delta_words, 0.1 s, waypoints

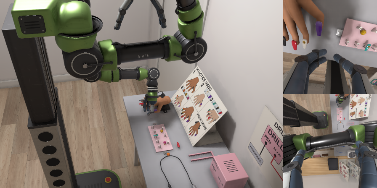R 10 392 805, 0 100 0, 98 0 22, 126, tips 0 -75 146, 12 74 147, -12 74 147. L 75 1140 1182, -16 99 -2, 31 3 -95, 17, tips 0 18 145, 12 -16 147, -12 -16 147. Base. Camera 2021, 2 65 76, 100 -3 0

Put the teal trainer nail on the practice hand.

R right 2 L right 20 near 60 tipaway 2 cw 1 tipright 5 open 1t500500500i500499501m500500500 B500500500
